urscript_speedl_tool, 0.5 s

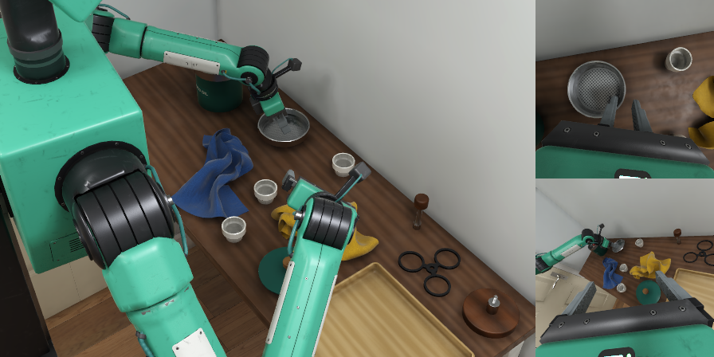R 85 1032 996, 0 54 84, 86 43 -27, 110. L 32 1300 1491, 35 93 9, 25 0 -97, 27. Base. Camera 1386, 0 71 71, 100 1 0

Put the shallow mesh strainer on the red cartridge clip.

speedl(in_tool([0.000, 0.000, 0.000, 0.00, 0.00, 0.00]), a=5) # right
rq_move(0) # right
speedl(in_tool([-0.010, -0.003, 0.065, 0.00, 0.00, 0.01]), a=5) # left
rq_move(193) # left
set_base([0.000, 0.000, 0.000])
